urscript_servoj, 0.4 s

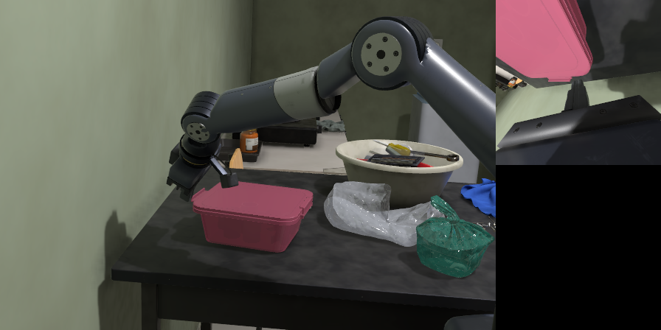R joints -64 62 45 -33 47 10, 460 612 841, 56 24 -79, -80 38 -46, 0. Torso joints 396. Camera -689 404 1206, 96 8 -25, 9 -100 4
servoj([-1.1122, 1.0856, 0.7888, -0.5753, 0.8193, 0.1695])
rq_move(255)
set_torso([0.396])

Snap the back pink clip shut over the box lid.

servoj([-1.0927, 1.1741, 0.7090, -0.5743, 0.8080, 0.1634])
rq_move(254)
